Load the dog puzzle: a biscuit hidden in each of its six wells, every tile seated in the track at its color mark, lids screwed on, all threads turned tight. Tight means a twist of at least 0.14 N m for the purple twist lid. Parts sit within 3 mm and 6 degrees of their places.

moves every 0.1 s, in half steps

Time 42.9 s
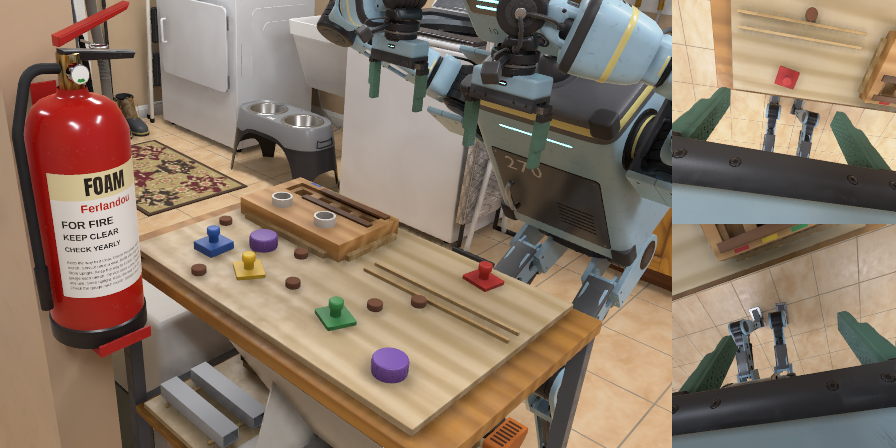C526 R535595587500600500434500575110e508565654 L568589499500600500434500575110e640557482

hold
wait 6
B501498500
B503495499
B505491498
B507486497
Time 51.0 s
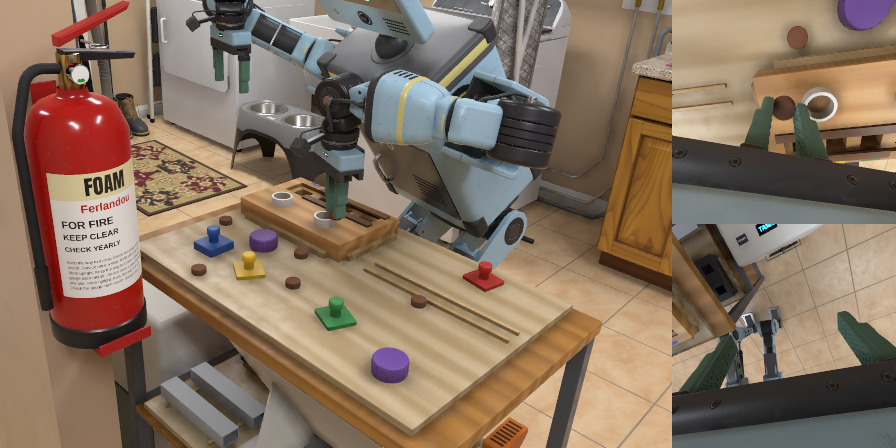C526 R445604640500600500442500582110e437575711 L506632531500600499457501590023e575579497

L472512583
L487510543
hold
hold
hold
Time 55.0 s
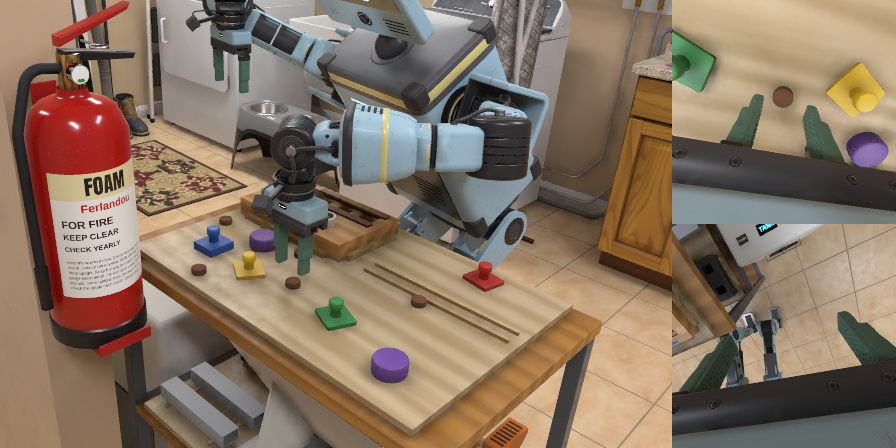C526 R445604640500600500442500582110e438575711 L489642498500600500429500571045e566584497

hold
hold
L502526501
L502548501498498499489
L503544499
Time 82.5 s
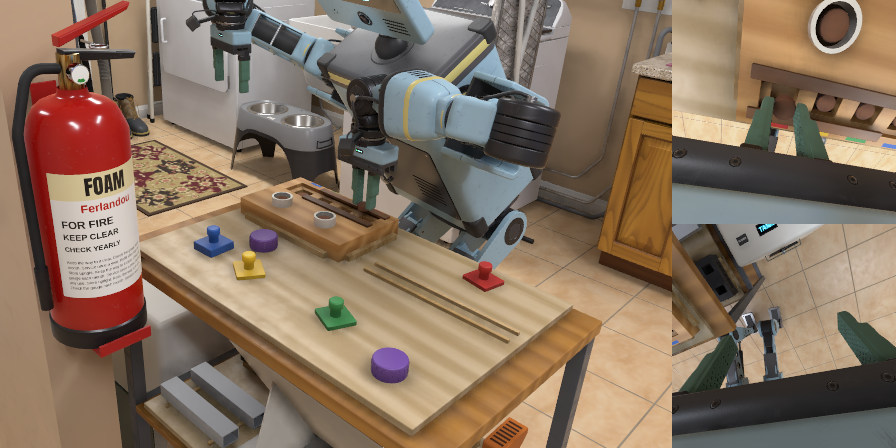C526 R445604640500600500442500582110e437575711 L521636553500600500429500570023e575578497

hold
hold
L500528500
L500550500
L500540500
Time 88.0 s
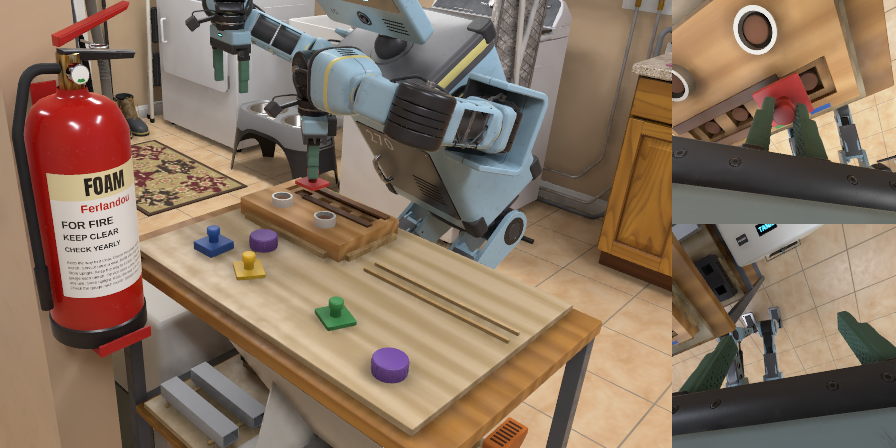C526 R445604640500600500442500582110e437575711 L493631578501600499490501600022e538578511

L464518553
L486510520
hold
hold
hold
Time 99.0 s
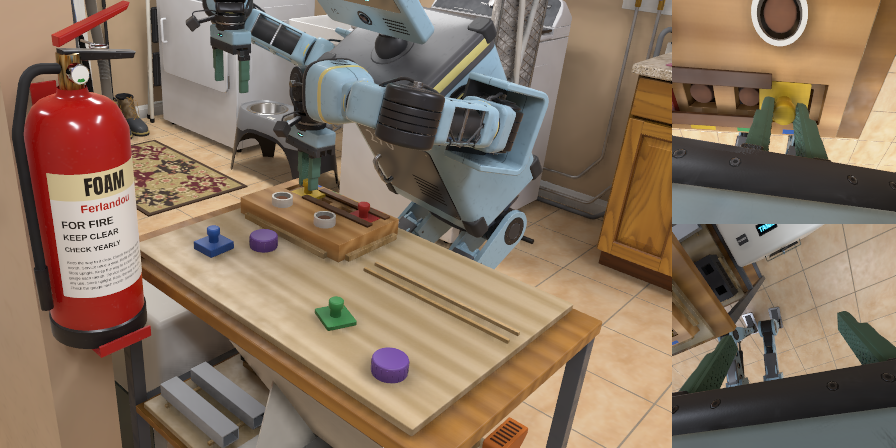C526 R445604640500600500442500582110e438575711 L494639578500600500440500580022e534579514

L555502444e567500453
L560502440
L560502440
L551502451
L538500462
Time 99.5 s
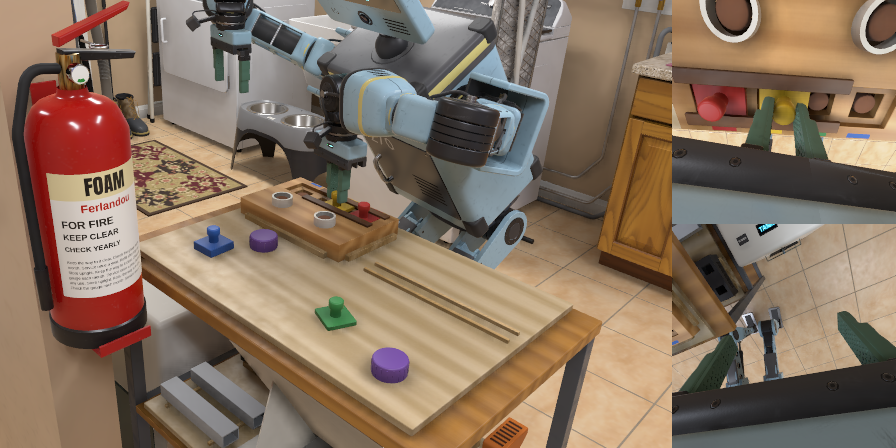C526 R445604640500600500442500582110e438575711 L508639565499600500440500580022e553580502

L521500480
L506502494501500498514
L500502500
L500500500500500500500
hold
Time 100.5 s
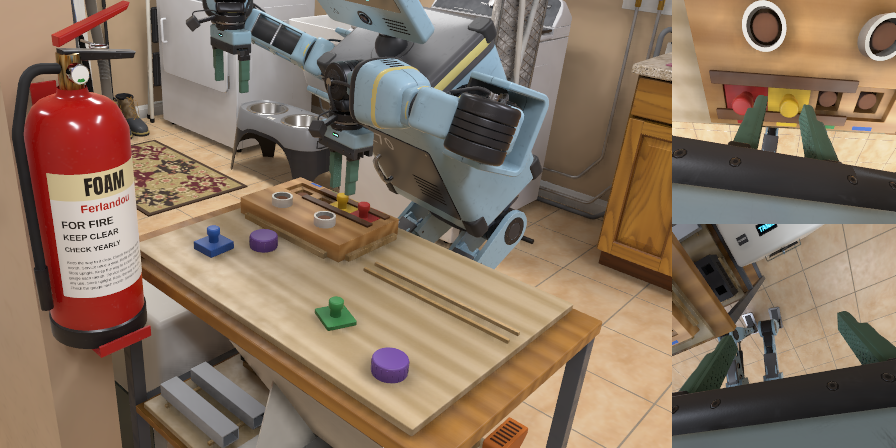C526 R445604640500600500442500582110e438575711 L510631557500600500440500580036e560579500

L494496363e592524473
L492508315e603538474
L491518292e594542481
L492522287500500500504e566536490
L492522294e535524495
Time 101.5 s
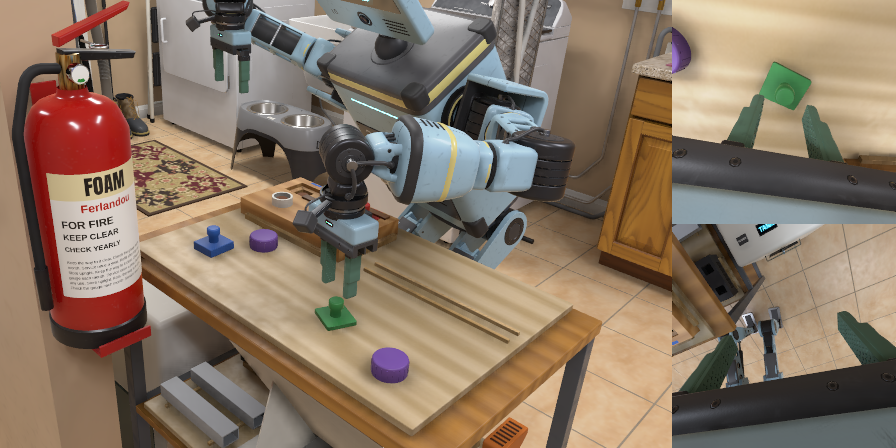C526 R445604640500600500442500582110e437575711 L508637475500600501440500580043e582590495

hold
hold
hold
L498500499
hold
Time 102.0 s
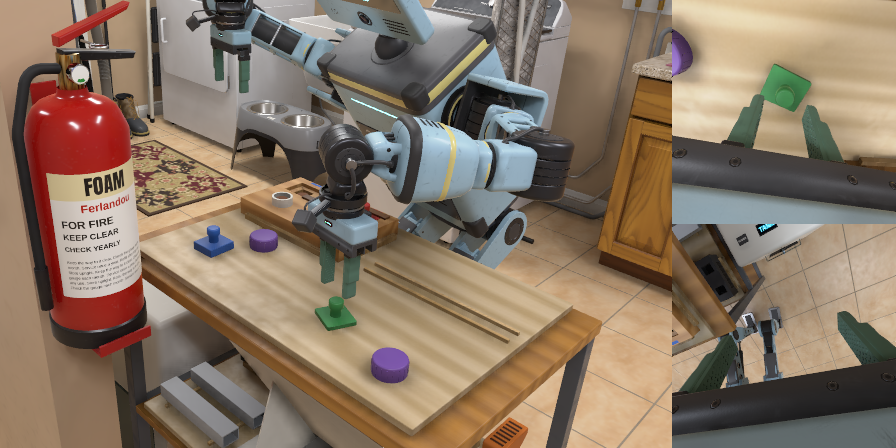C526 R445604640500600500442500582110e438575711 L508637475500600500440500580043e582590495

hold
hold
hold
hold
hold
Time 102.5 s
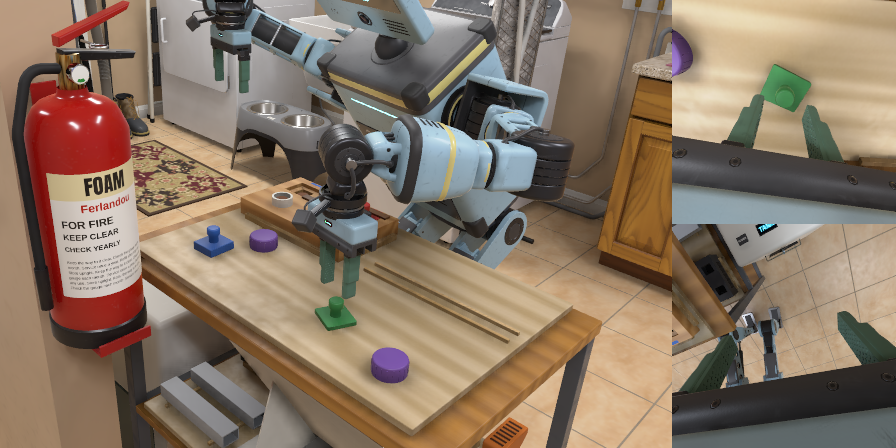C526 R445604640500600500442500582110e437575711 L508637475500600500440500580043e582590495

L499532502
L499558502500500500491
L500550500
L500522500500500500469
L499506502
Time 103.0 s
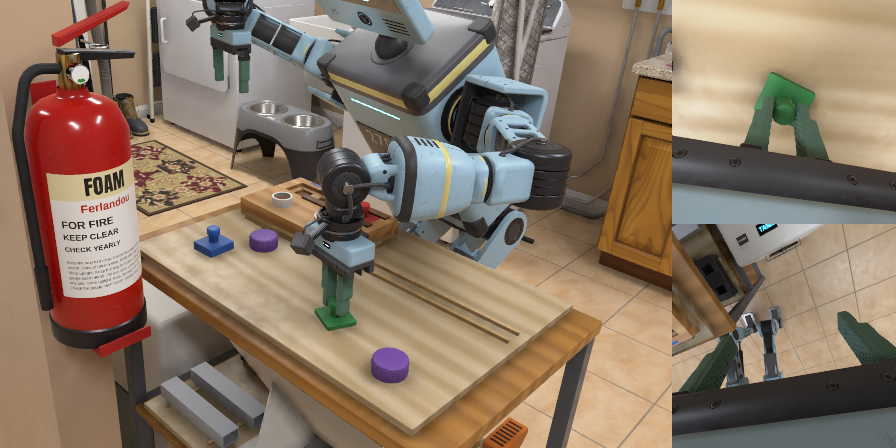C526 R445604640500600500442500582110e437575711 L507646475500600500440500580023e582593494

hold
hold
L499498502
L497474512500496500500
L494442534500492500500
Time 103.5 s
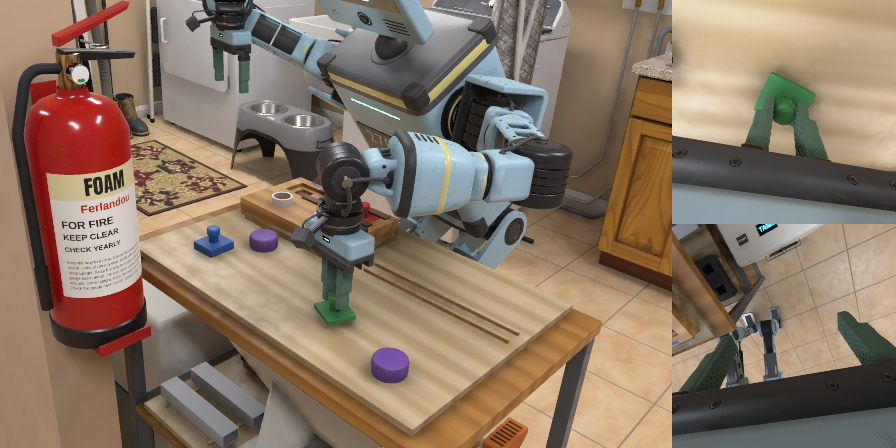C526 R445604640500600500442500582110e437575711 L507642477500600500438500579022e582593494

L487410583500488500500e497462505
L480400630500486500500e486448508
L475418666500484500500
L473452686503482499500
L470480691503484499500e430464517
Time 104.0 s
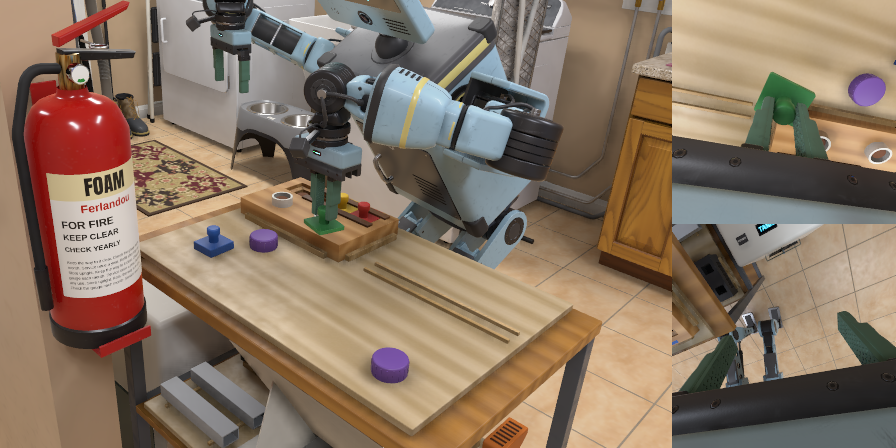C526 R445604640500600500442500582110e438575711 L501623511500600499429500570022e576583496

L470494695503484499500
L471506698503482499500
L470516695502482501500e379466553
L472534685502484501500e378472563
L474548672502484501500e378482575
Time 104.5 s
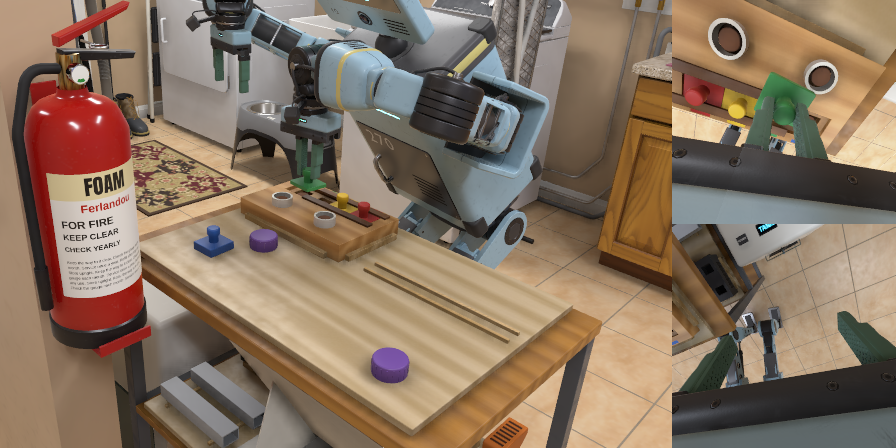C526 R445604640500600500442500582110e437575711 L492628567500600499418501557022e547573508

L481546628503484499500e406498563
L488532581503488499500
L494516538502492501500
hold
hold
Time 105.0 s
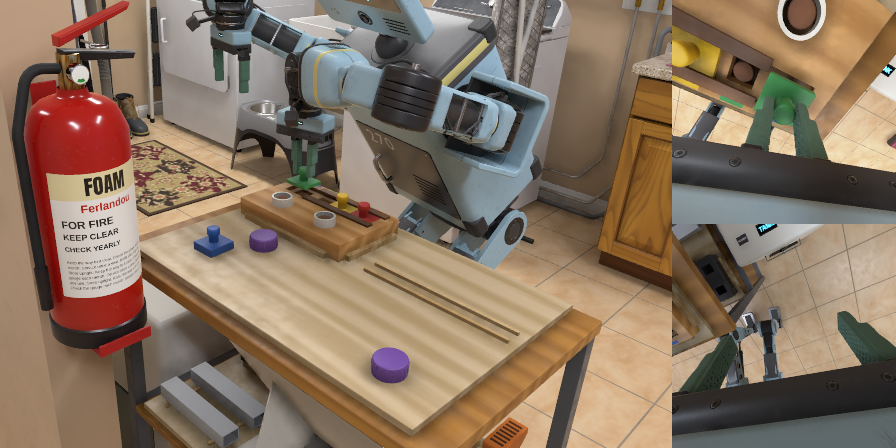C526 R445604640500600500442500582110e438575711 L490633582500600499414500550022e532573518

hold
hold
hold
hold
hold
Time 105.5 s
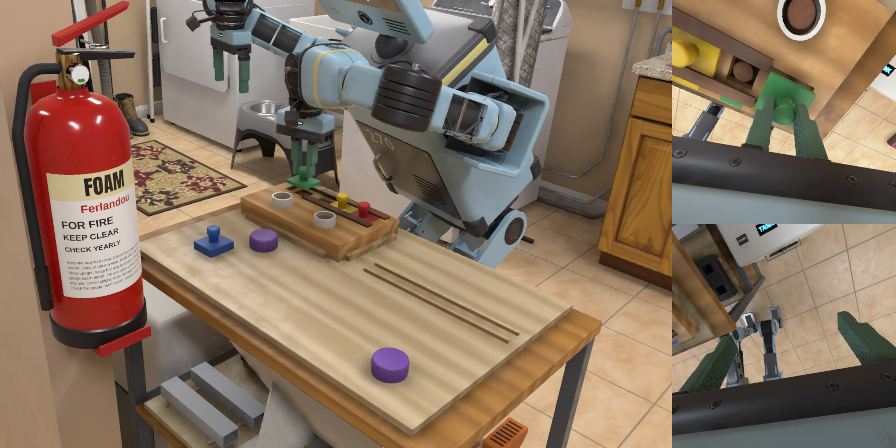C526 R445604640500600500442500582110e438575711 L490633582500600500414500550022e532573518

hold
hold
L500508500
L500516500
L500520500
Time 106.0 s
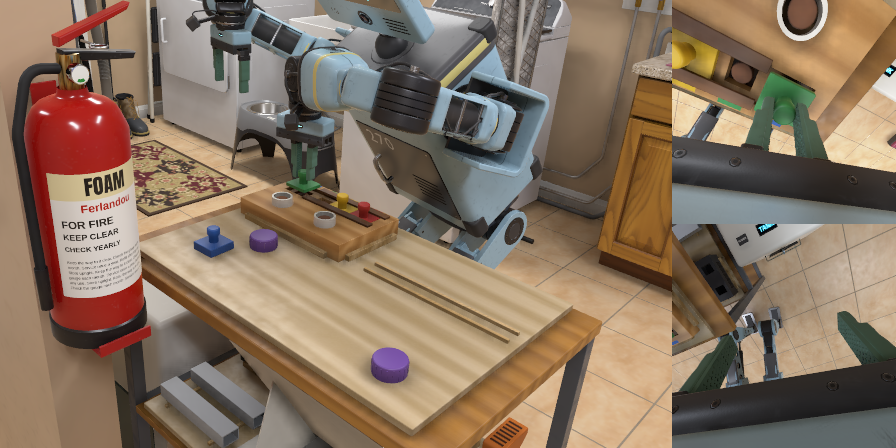C526 R445604640500600500442500582110e438575711 L490635582500600500414500550022e532574518

L500520500
L500518500
L500514500
L500508500
hold
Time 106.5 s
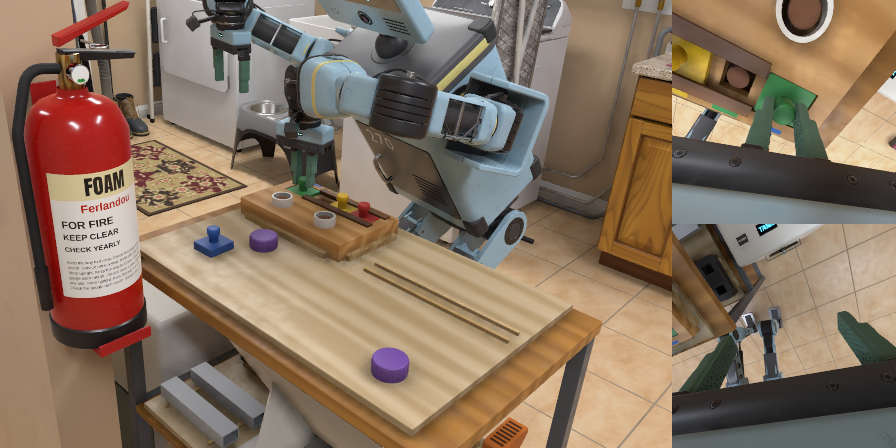C526 R445604640500600500442500582110e438575711 L490639582500600500414500550022e531576517

hold
hold
hold
L501502498
L509502492
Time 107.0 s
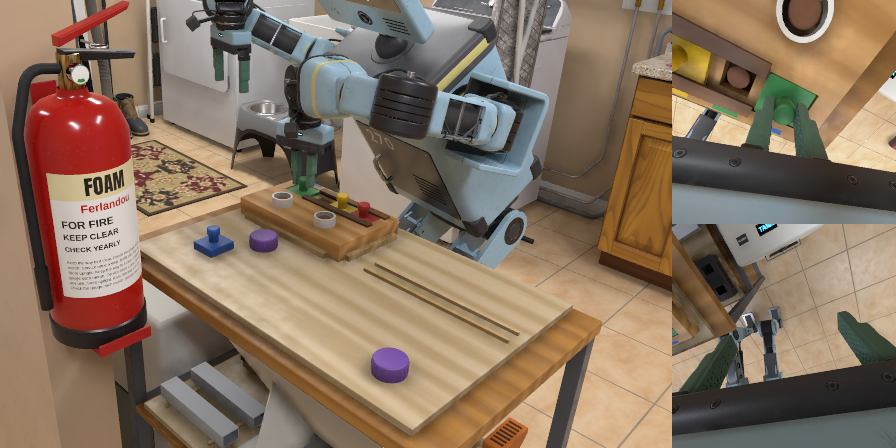C526 R445604640500600500442500582110e438575711 L490639582500600500414500550022e531576517

L521502480
L533502466
L543502458
L538502462e547498467
L527502474
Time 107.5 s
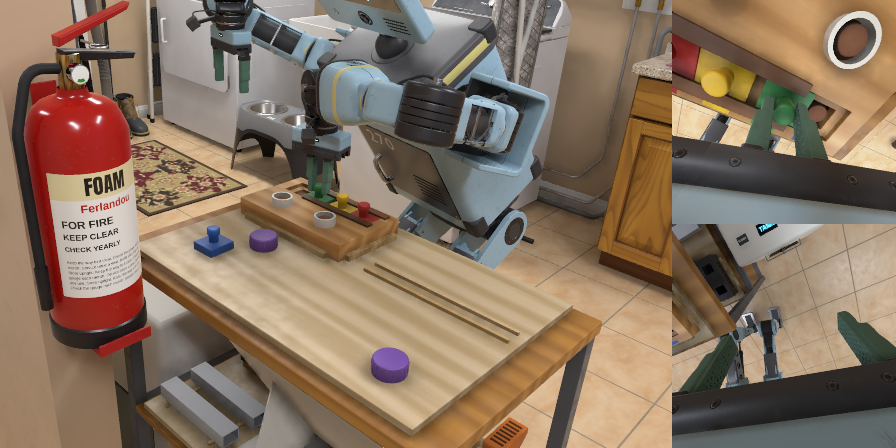C526 R445604640500600500442500582110e438575711 L499639574500600500414500550022e541576510

L515502486
L506502494500502500514
hold
L500500500500500500500
hold
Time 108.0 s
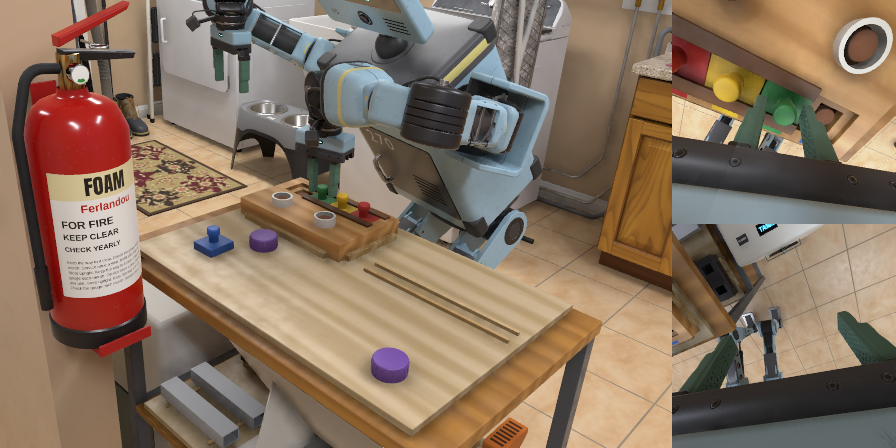C526 R445604640500600500442500582110e438575711 L500639572500600500414500551036e543576508

L498496499
L497472498
L491450492
L462454466500500500503
L424472435500500500504
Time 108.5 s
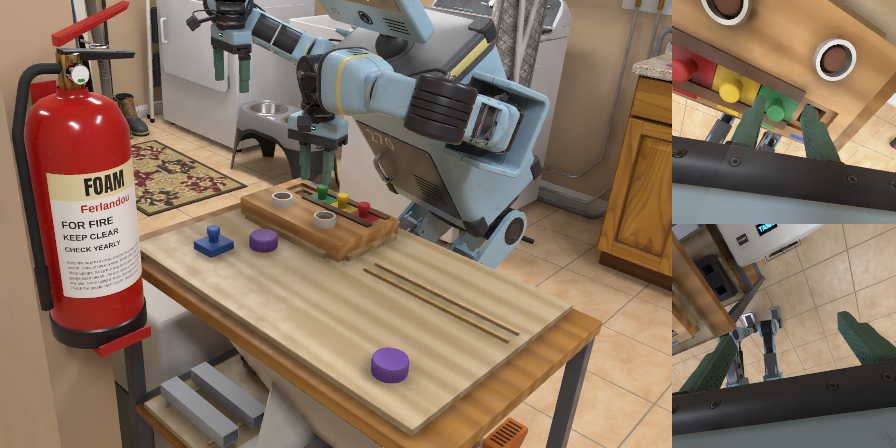C526 R446604640500600500442500582110e438575711 L495631567500600500414500551040e545574508

L392494407e490512501
L373508392500500500503
L376514391
L387516400
L394518408e449518533
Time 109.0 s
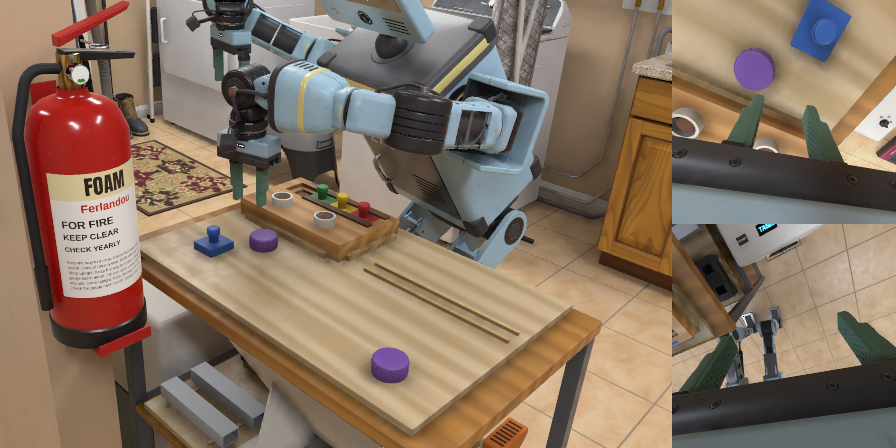C526 R445604640500600500442500582110e438575711 L464633540501600501414500551043e537580511

L411516423
L428510437
L458506464
L484502488
hold
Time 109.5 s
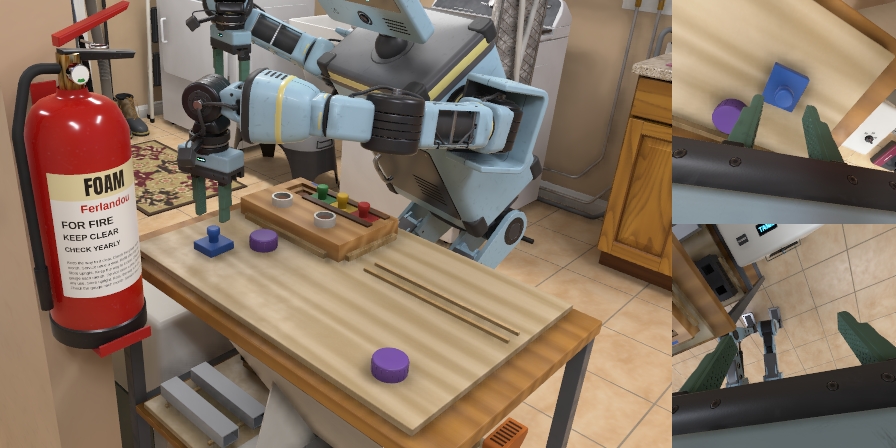C526 R445604640500600500442500582110e438575711 L451635529500600500414500551043e528583518

hold
hold
hold
hold
hold
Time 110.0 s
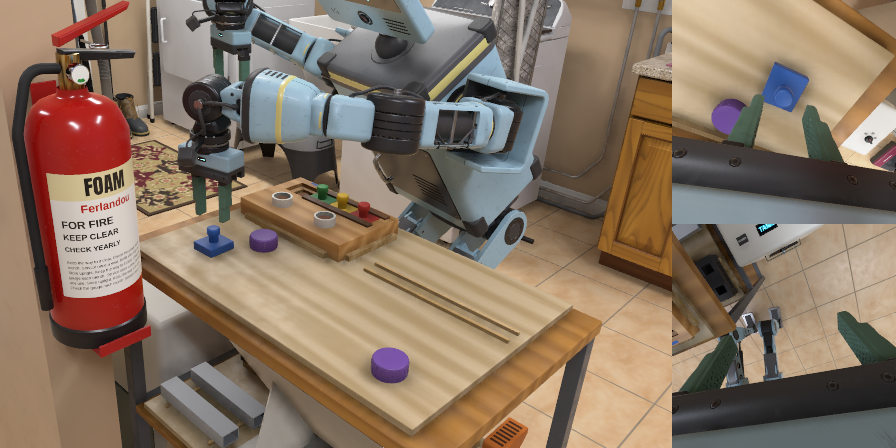C526 R445604640500600500442500582110e438575711 L451635529500600500414500551043e528583518

hold
hold
hold
L500532500
L501560498500500500491
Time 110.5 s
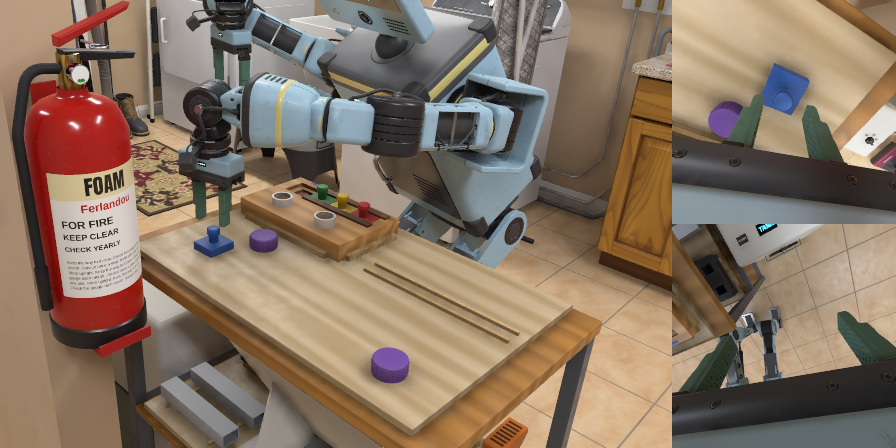C526 R445604640500600500442500582110e438575711 L451637529500600500414500551043e528584518

L501552498
L500524500500500500469
hold
hold
hold
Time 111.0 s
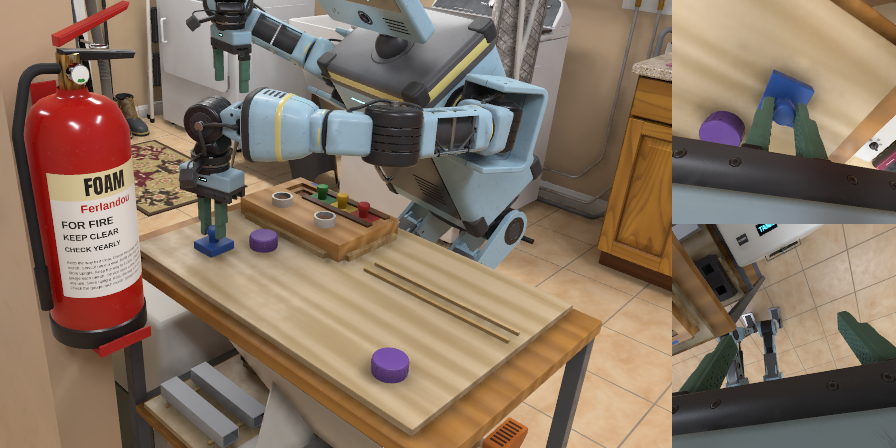C526 R445604640500600500442500582110e438575711 L451644529500600500414500551022e528588517

L500498500500502500500
L504474505500510500500
L510442515500524500500e508464502
L533414547500554500500
L560406581500582500500
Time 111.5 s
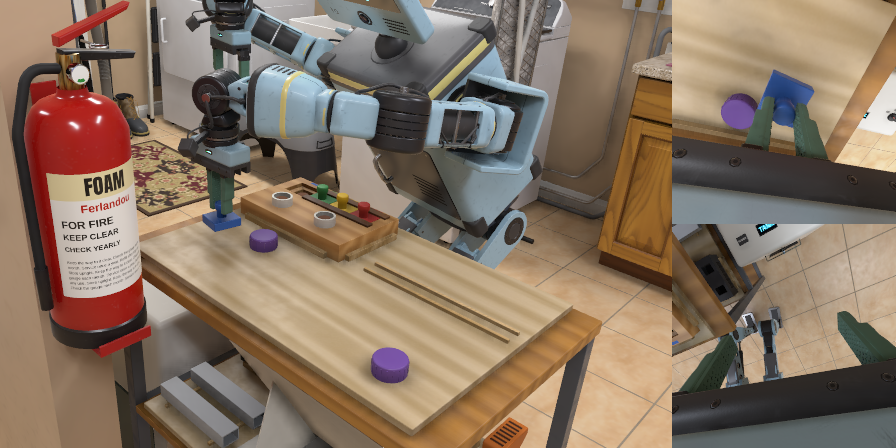C526 R445604640500600500442500582110e438575711 L456631536499600500433500574022e530582516

L583434608500592500500e532462484
L595470627501590498500e522476490
L603492641499594497500e513490494
L606500645499596497500e493494508
L593516626502596497500e480506514
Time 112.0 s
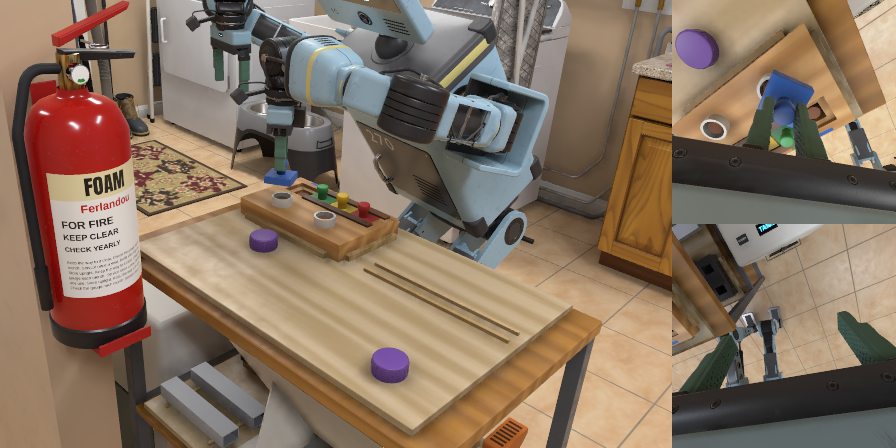C526 R445604640500600500442500582110e438575711 L479624567499600499504501600022e535576514

L575530601502596497500e476514514
L545534561501570498500
L521528528501538498500
L506518510501514498500
L502506504
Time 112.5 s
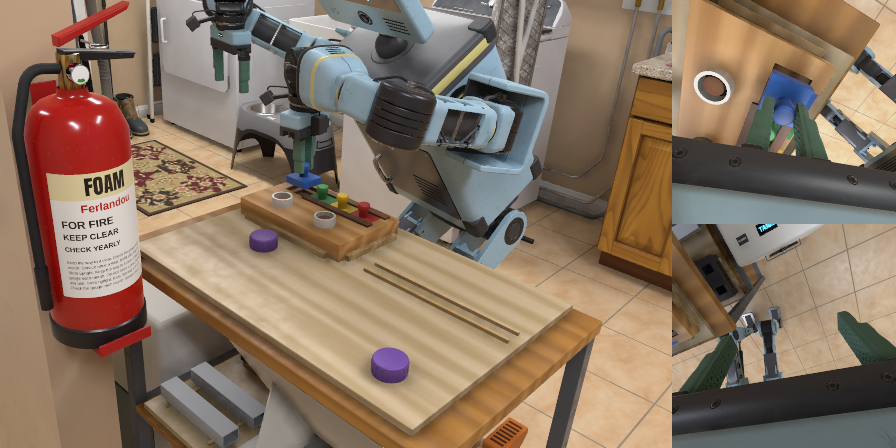C526 R445604640500600500442500582110e438575711 L490631582500600500554500584022e531579517

hold
hold
hold
hold
hold
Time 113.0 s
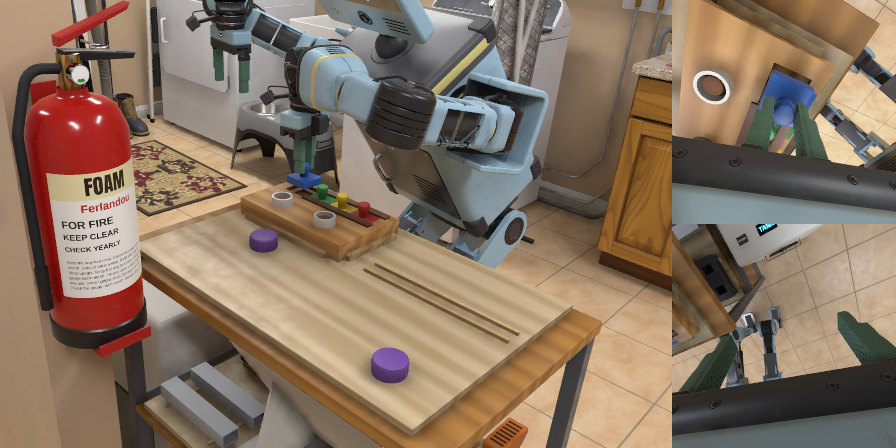C526 R445604640500600500442500582110e438575711 L490631582500600500554500584022e530579517

hold
hold
hold
hold
L497508501500502500500
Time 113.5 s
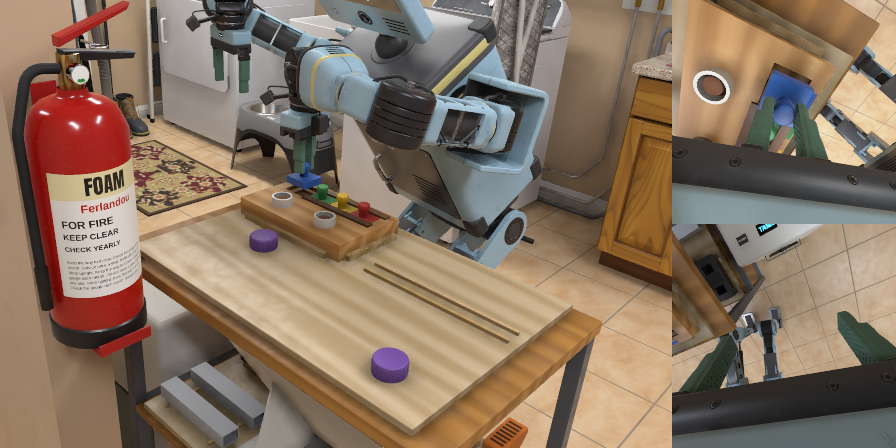C526 R445604640500600500442500582110e438575711 L490631582500600500554500584022e530579517

L497518501
L497520501
L500518500
L500516500
L500516500502500501514
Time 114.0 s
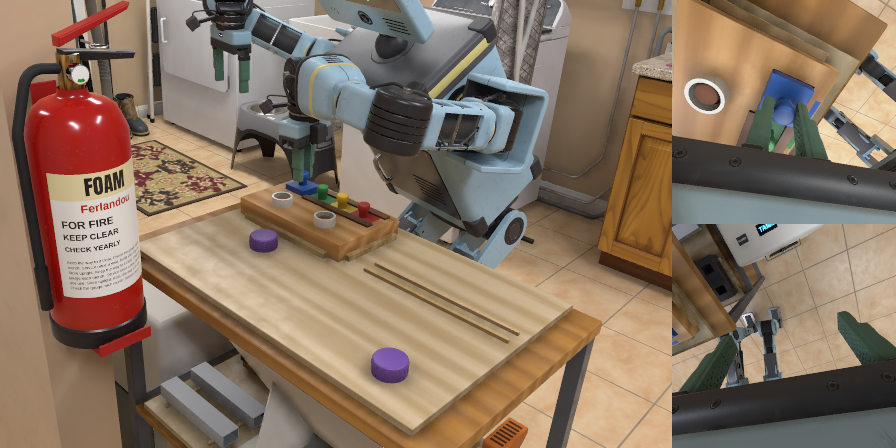C526 R445604640500600500442500582110e438575711 L490636583500600500555500584022e530582517

L500510500
L500504500500500500500
hold
L500496500
L500474500
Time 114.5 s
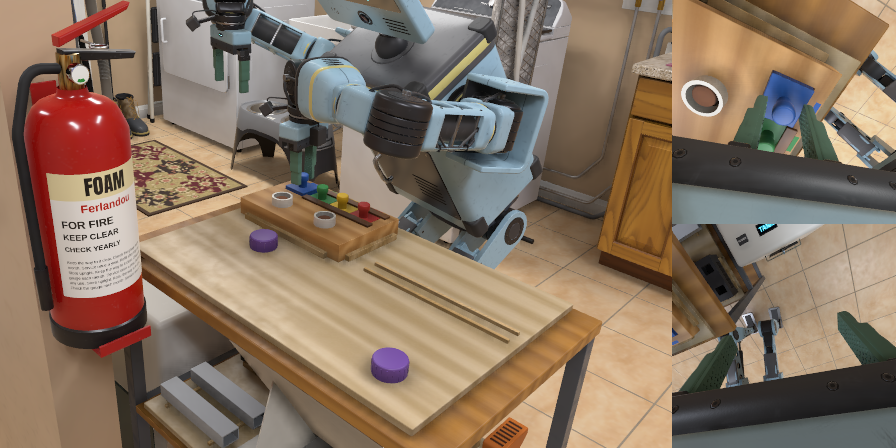C526 R445604640500600500442500582110e438575711 L490636583500600500555500584036e530583516

L502452497500496500503
L509456473500478500500
L516474437500456500508
L528490384500440500500e593496436
L540496339500432500505e635506419
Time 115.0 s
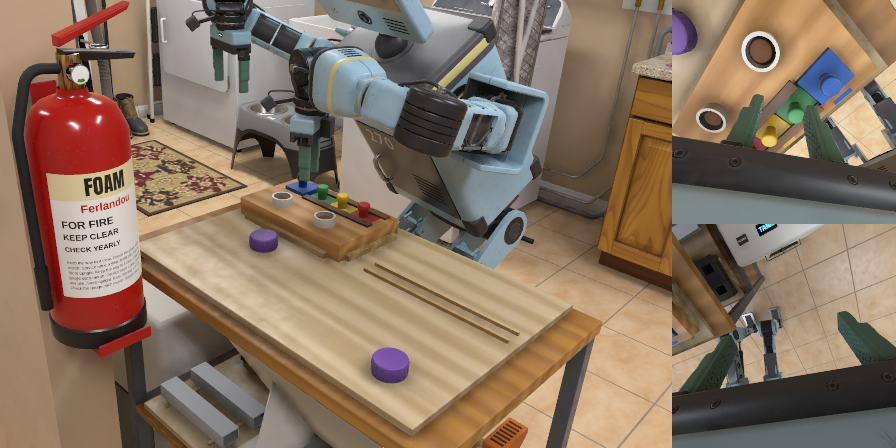C526 R445604640500600500442500582110e438575711 L494628564500600500522500597049e542579509

L547498315500430500500e652516426
L550500307500430500505e654528441
L549500304500430500500e637528464
L551502301498428499505e623524479
L551500301498428499500e598524490
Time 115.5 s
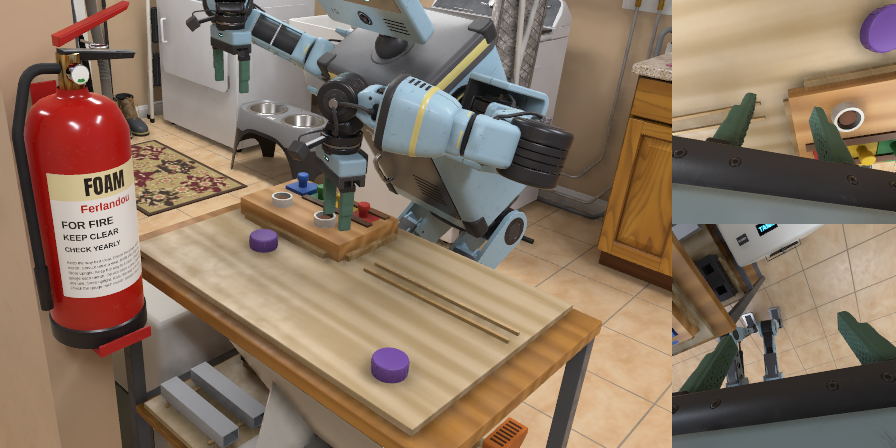C526 R445604640500600500442500582110e438575711 L508628512500600500457500590059e580585495

L550500302498430499505e569522496
L550508298498428499500e547516499
L548520306498430499505e519510499
L543534322498436499500e497508498
L538544342498442499500
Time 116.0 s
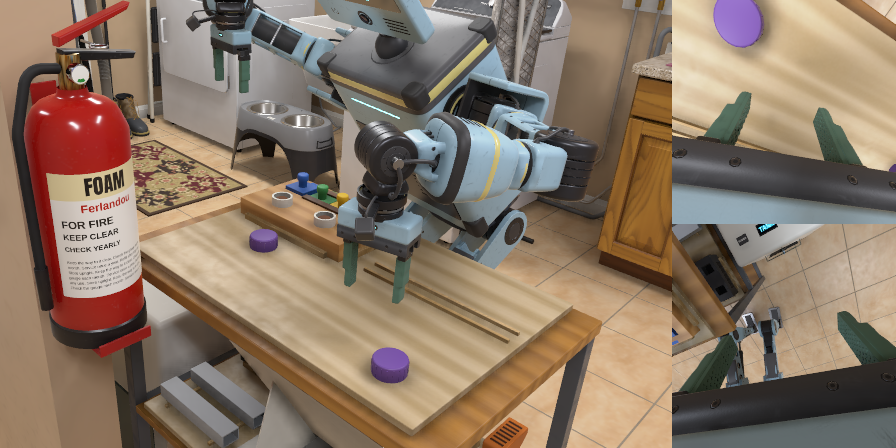C526 R445604640500600500442500582110e438575711 L522633462500600501412499548069e591590495

L530544369497444501503
L523538400497444501500
L513524438496458500500
L503510474497480498500
hold
